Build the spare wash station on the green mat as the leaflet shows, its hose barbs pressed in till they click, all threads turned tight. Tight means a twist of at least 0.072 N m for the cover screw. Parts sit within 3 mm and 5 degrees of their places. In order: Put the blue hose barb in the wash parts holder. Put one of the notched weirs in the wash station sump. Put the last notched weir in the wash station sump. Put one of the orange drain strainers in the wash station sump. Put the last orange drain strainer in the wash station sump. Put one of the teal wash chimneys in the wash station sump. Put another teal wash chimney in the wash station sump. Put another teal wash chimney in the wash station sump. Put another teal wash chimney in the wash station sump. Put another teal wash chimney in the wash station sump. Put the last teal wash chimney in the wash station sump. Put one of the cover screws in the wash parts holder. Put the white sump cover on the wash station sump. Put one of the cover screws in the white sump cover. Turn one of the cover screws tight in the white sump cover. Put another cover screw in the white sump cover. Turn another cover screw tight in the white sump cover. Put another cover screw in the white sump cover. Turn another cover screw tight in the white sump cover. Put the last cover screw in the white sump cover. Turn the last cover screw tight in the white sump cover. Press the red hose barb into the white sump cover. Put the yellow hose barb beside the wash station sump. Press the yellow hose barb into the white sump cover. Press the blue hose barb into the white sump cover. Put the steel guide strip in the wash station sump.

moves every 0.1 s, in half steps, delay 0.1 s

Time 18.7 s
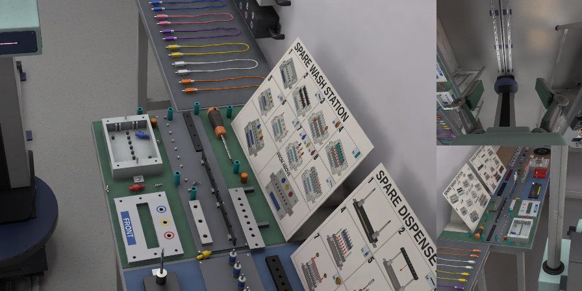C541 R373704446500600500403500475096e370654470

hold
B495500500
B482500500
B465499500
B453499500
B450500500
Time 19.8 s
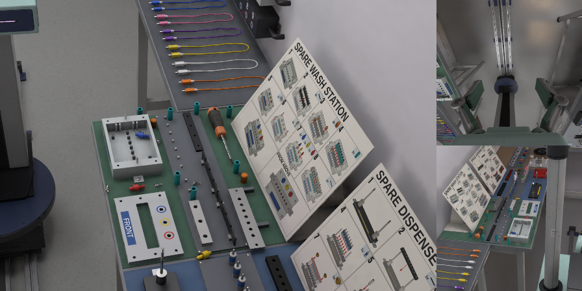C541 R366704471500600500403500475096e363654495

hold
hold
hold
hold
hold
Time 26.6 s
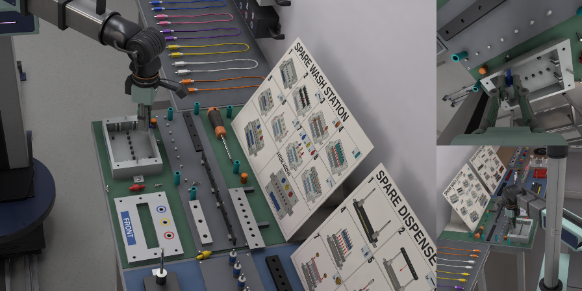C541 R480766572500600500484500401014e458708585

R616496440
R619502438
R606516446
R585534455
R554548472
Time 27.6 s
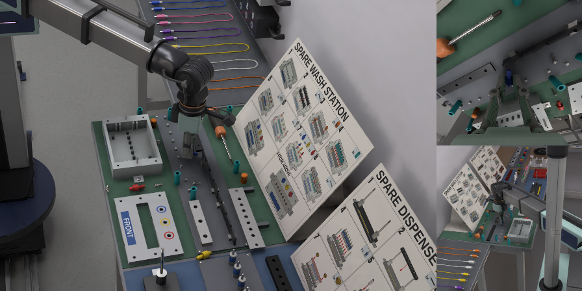C541 R508775558500600500484500401014e486715571

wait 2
R500504500
R500508500
R502512499
R500514497
hold
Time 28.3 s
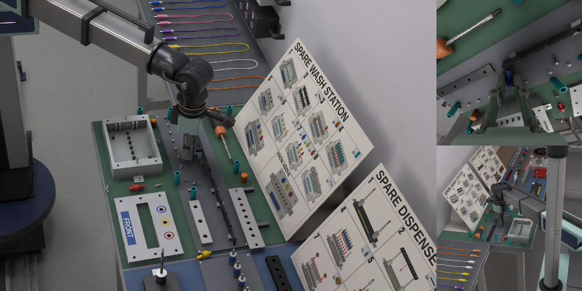C541 R508776558500600500484500401014e486716571

hold
R500502500
hold
hold
R500500500500500500510
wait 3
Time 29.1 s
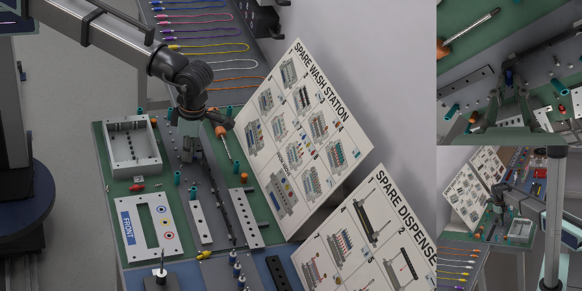C541 R508777558500600500484500401016e486717570

hold
hold
R500492500
R500480500
R500464500
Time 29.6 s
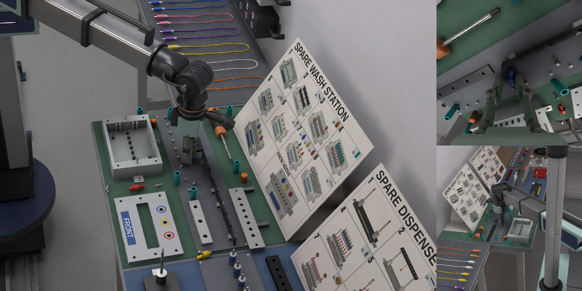C541 R508777558500600500484500401025e486717570

R500448500
R503442497500508500500
R508448491500520500500
R518464481500542500490
R527482470500564500500
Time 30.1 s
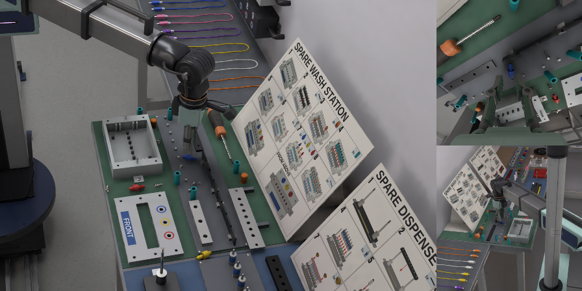C541 R508768558500600500480500402025e486709570

R537496460500584500500
R544502452500600500500
R546504448500608500500
R547504447500610500500
R542504453500598500500
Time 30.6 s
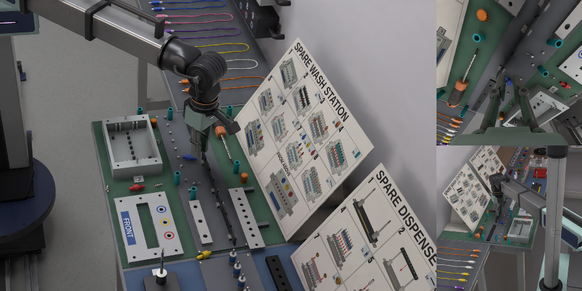C541 R515766550500600500431500428015e494707563

R532502464500580500500
R521502475500554500500
hold
hold
R502500499
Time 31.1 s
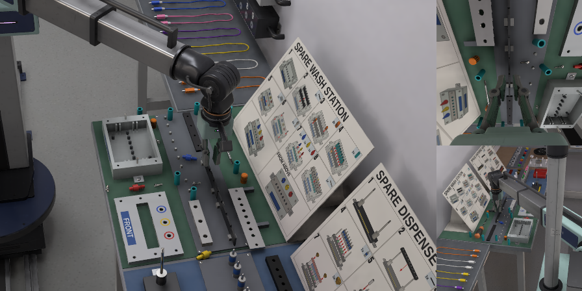C541 R521766543500600500404500472015e500708556

hold
hold
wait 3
R499522498
R497540497499502498500
R497550497
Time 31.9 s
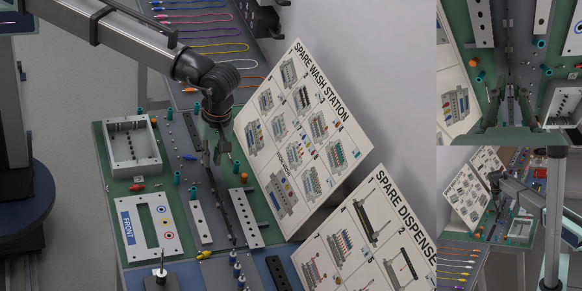C541 R521768543500600500404500473015e500708556

R499542498
R500526500500500500500
hold
hold
R500502500500500500485
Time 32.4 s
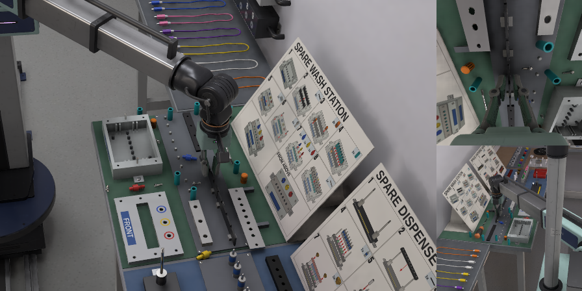C541 R521774542500600500404500474015e500715556

hold
R500500500
hold
hold
hold
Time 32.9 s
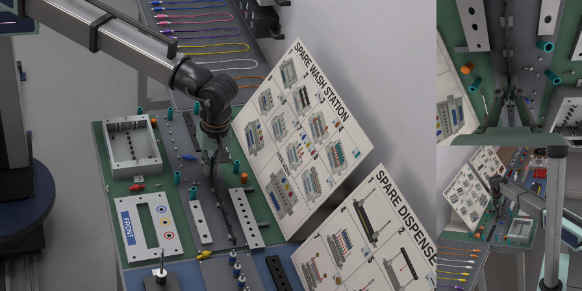C541 R521774543500600500404500474003e500715556

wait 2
R500484500
R500470500
R500454500
R498448501
R489446506
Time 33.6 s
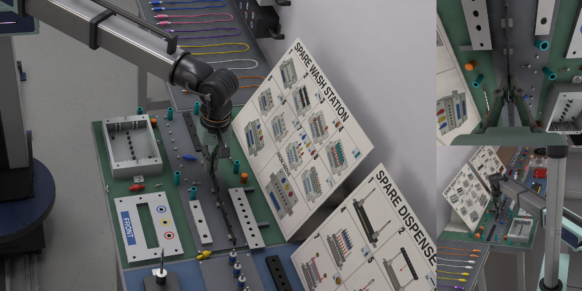C541 R521770543500600500404500474003e500712556

R474450513
R452464523
R426480536
R398496551
R375504564
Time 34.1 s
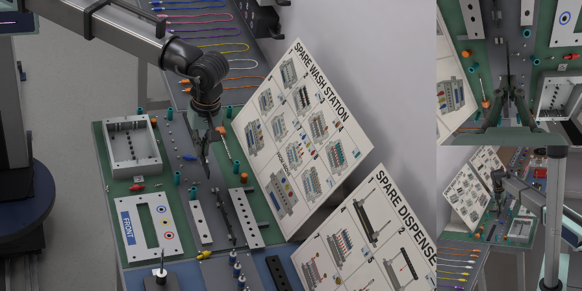C541 R513762546500600500404500474003e494704559

R360508571
R357508574
R367506568
R385506559501498502500
R419512542
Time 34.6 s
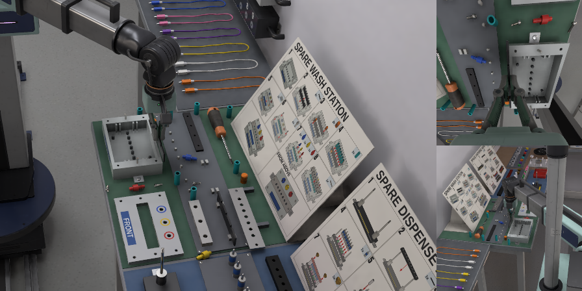C541 R486763560501600500404501474003e467705573

R449516526
R474514513
hold
hold
R500502500
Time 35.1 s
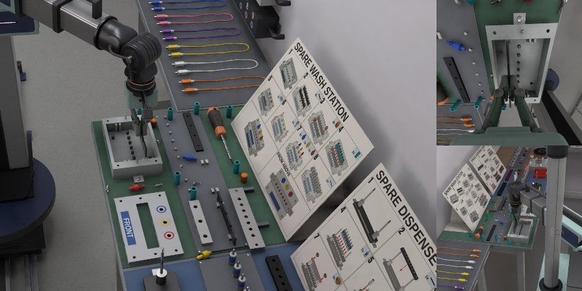C541 R477765565500600500404500473003e456707578

hold
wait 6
R498502501500502500500
R497504500
R497508500
R498510501
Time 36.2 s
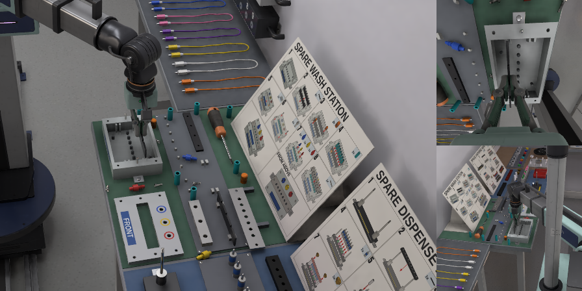C541 R477766565500600500404500474003e456707578

R498512501
R500512500
R500514500
R500514500
R500514500
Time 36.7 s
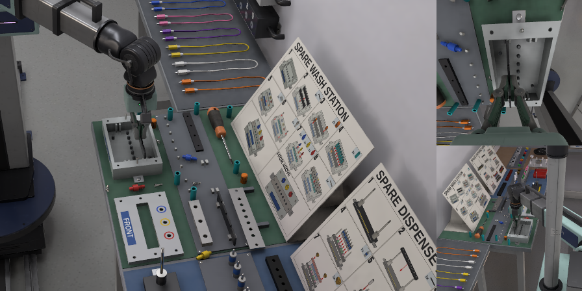C541 R477768565500600500404500474003e456709578

R500514500
R500514500
R500514500
R500512500
R500512500
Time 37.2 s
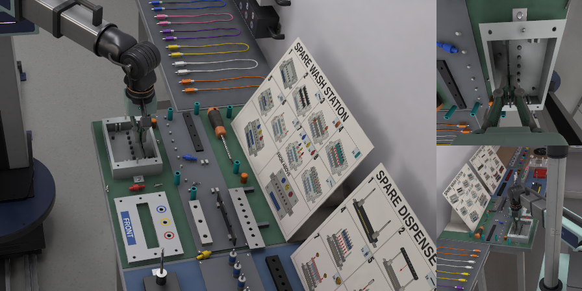C541 R477771565500600500404500474003e456712578

R500512500
R500510500
hold
hold
hold
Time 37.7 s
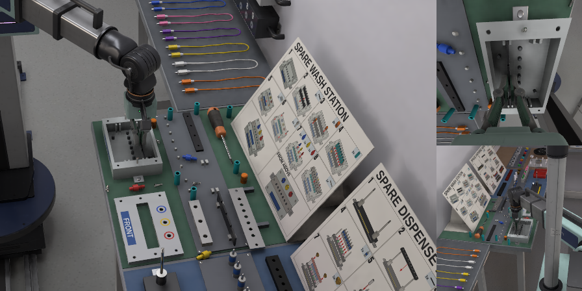C541 R477773565500600500404500474003e456714578

R500500500500500500510
R500500500500500500509
hold
hold
R500498500
R500488500
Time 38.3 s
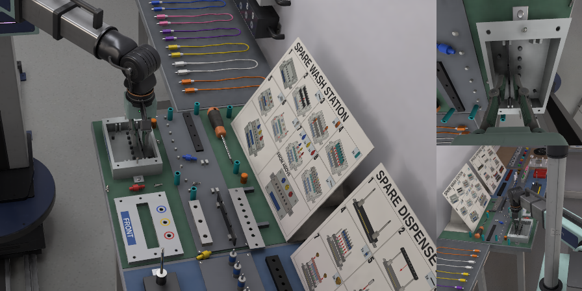C541 R477773565500600500404500474015e456714578

R500474500
R500458500
R502450499
R508448491
R518452481
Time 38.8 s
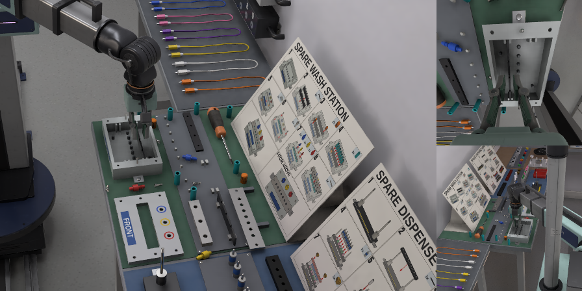C541 R477767565500600500404500474015e456709578

R536468461
R552484443
R574498420
R591506402
R603510389
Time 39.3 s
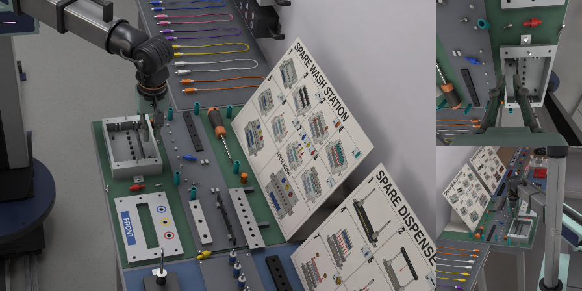C541 R486762555500600500404500474015e464704570

R610512384
R610512381
R610512381
R608512382
R610512384
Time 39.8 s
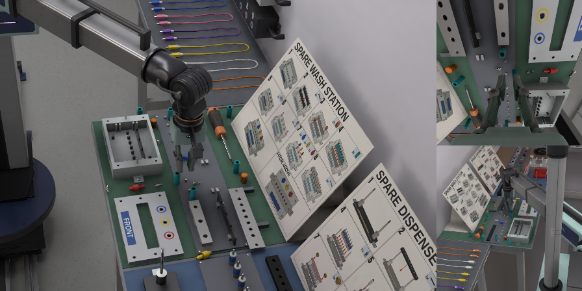C541 R508764531500600501404500474015e486706548

R606510387
R599510393
R580508411
R558506435
R534502462
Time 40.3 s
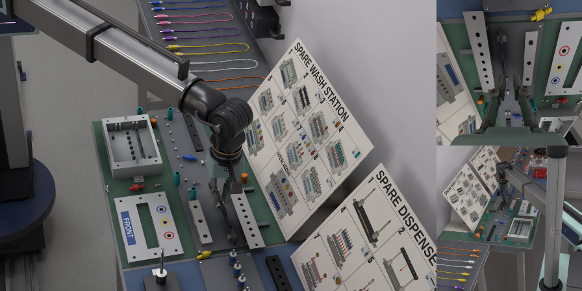C541 R528766510500600501404500474015e507708526

hold
R506500495
hold
hold
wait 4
R500522500
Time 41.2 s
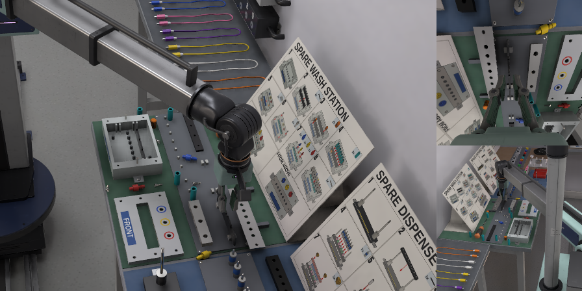C541 R531766507500600500404500474015e511708522

R500542500
R500550500
R502542499
R500526500
hold
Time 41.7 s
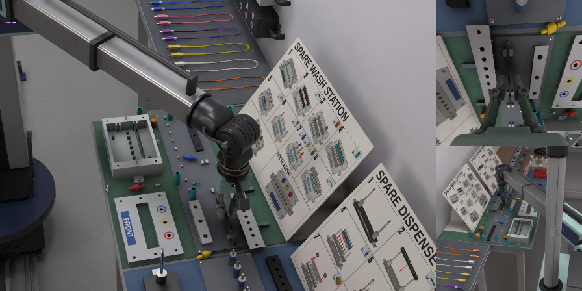C541 R531774507500600500404500474015e511714522

hold
R500500500500500500485
hold
hold
hold
hold
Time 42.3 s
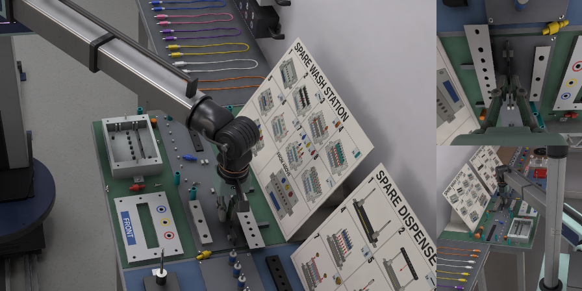C541 R531774507500600500404500474003e511715522

hold
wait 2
R500484500
R500468500
R500452500
R498444501
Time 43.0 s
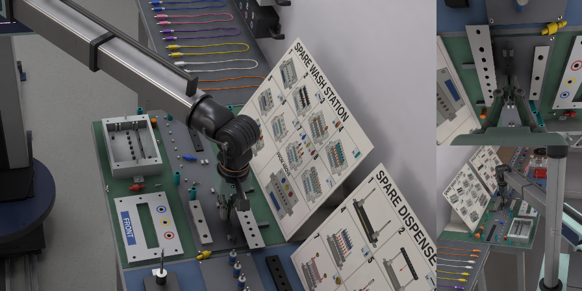C541 R531773507500600500404500474003e511714522

R492440506
R481436515
R464450532
R442468549
R417488572
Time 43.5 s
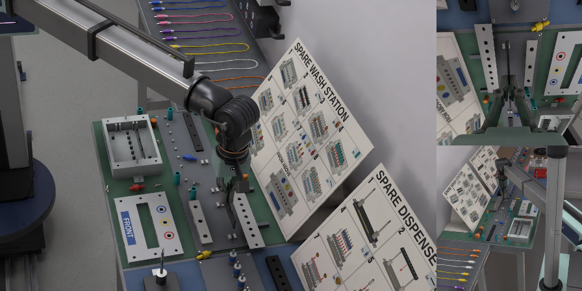C541 R529761509500600500404500474003e509703524

R395494589
R381498601
R375498606
R371500608
R373500610
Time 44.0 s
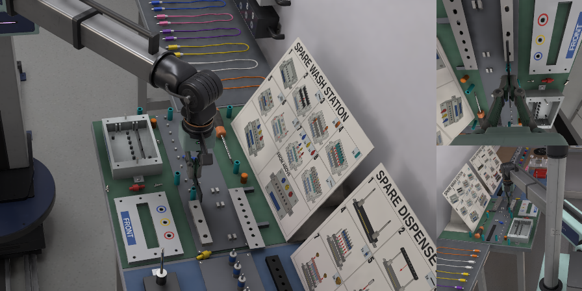C541 R508759526500600500404500474003e488702541

R373500610
R371500608
R375500606
R381502601
R399508586
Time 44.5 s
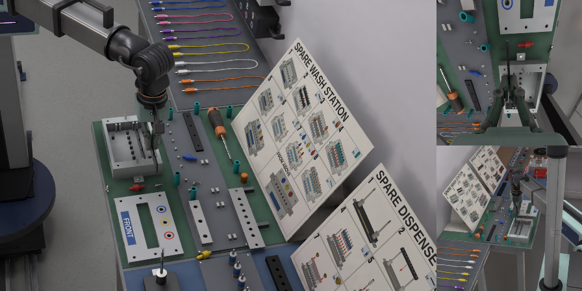C541 R483759548500600500404500474003e462702563

R420518569
R447530545
R470540527
R486534511
hold
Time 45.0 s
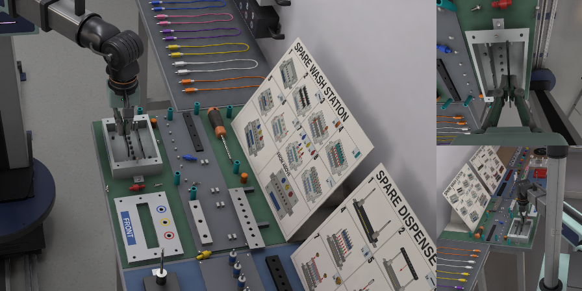C541 R467763561500600500404500474003e447705576

hold
hold
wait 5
R500500503
R500504503
R500508503
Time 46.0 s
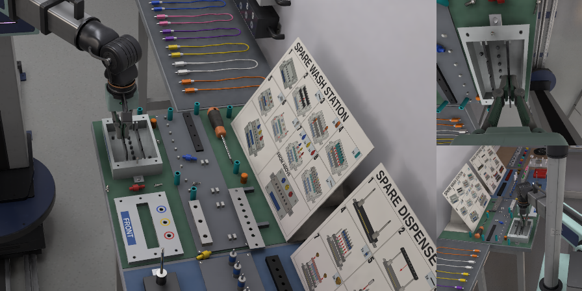C541 R466766562500600500404500474003e446707576

R500514500
R500516500
R500516500
R500514500
R500514500
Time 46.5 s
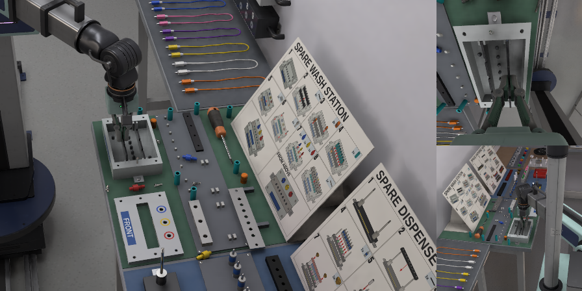C541 R466768562500600500404500474003e446709576

R500516500
R500516500
R500516500
R500516500
R500514500
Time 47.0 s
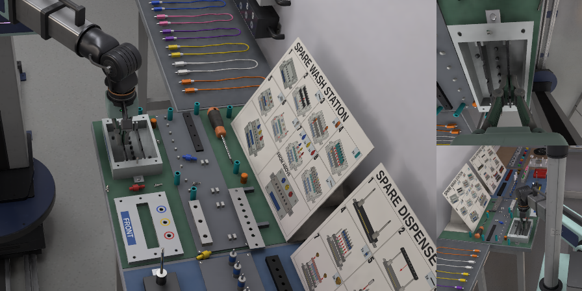C541 R466772562500600500404500474003e446712576

R500512500
hold
hold
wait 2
R500500500500500500510
R500500500500500500509
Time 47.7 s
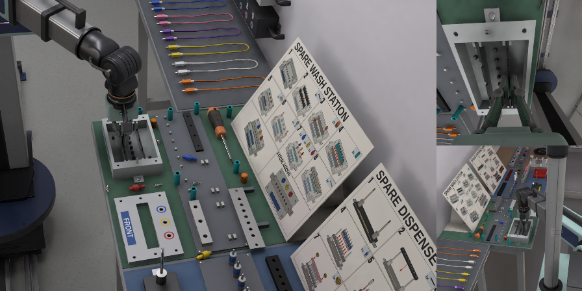C541 R466773562500600500404500474003e446714576

hold
hold
hold
hold
R500492500
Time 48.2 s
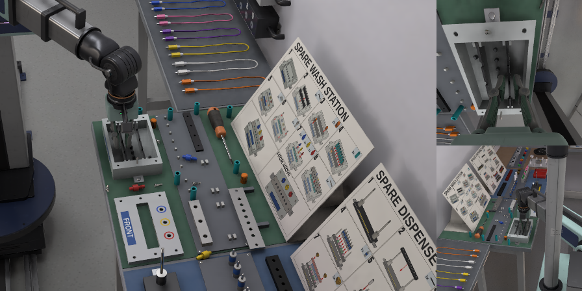C541 R466773562500600500404500474015e446714576

R500480500
R500464500
R500450500
R503444503500494500500
R506448508500484500500
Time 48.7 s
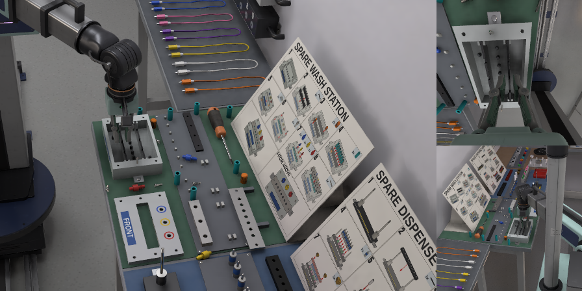C541 R466768562500600500404500474015e446710576

R512462518500466500511
R520484528500448500500
R527500540500428500500
R534512549500412500500
R538516557500400500500
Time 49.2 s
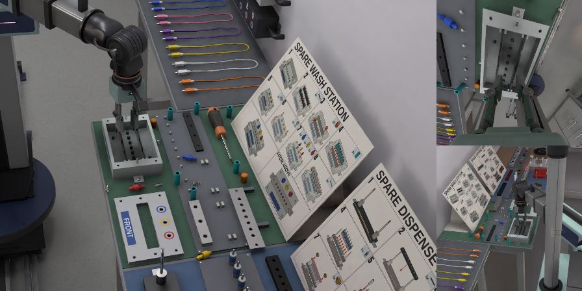C541 R470762567500600500416500445026e448704580

R540518560500392500500
R540518560500390500500
R540518560500390500500
R540518560500390500500
R539516558500394500500
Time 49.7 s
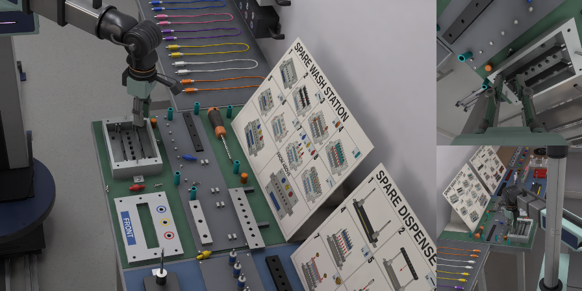C541 R478766578500600500476500403026e455707590

R534514552502406499500
R527510540502426499500
R518508526502450499500
R510504515500472500500
hold
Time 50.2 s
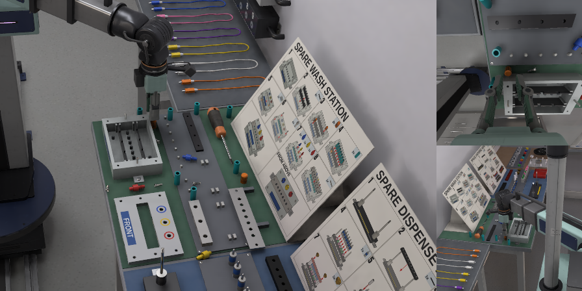C541 R483768587500600500531500405026e460709597

hold
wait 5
R500502500
R500508500
R502512499
R502514499
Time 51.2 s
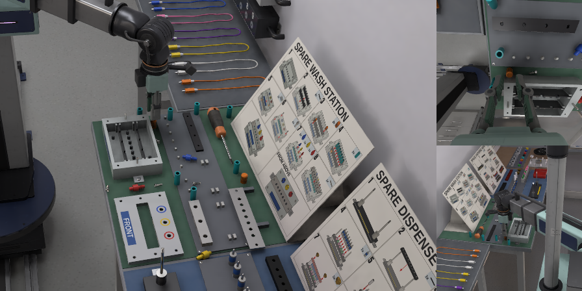C541 R484769588500600500534500406026e461710598

R502516499
R500516500
R500516500
R500514500
R500514500
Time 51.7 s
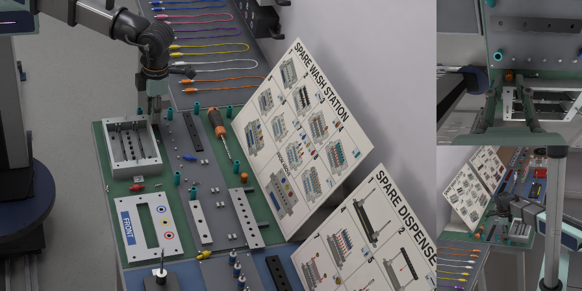C541 R484772588500600500534500406026e461712598

R500514500
R500512500
hold
hold
hold
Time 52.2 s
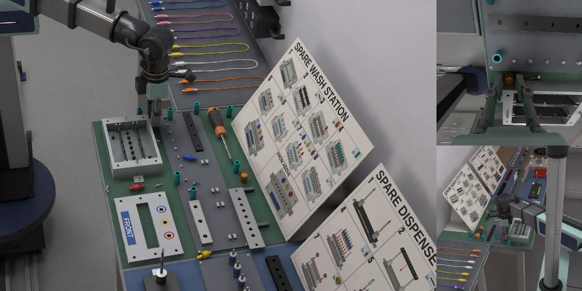C541 R484774588500600500534500406026e461714598

hold
R500500500500502500484
hold
hold
hold
hold
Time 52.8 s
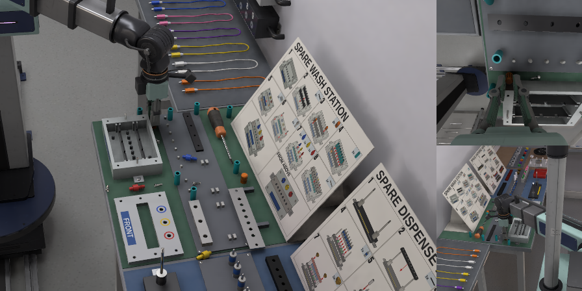C541 R484775588500600500533500406015e461714598

R500500500500500500495
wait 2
R500490500
R500478500
R500456500
R496438498
R483434488
R466442476
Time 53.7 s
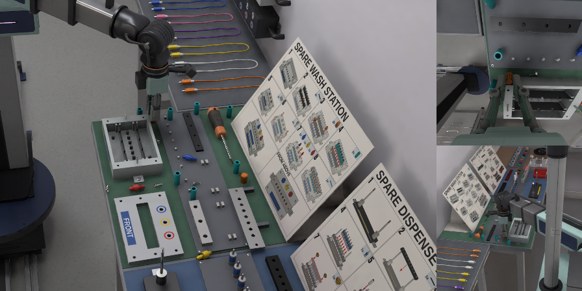C541 R484769588500600500533500406015e461710598

R440456461
R421470446
R406480437
R405492435
R417514444
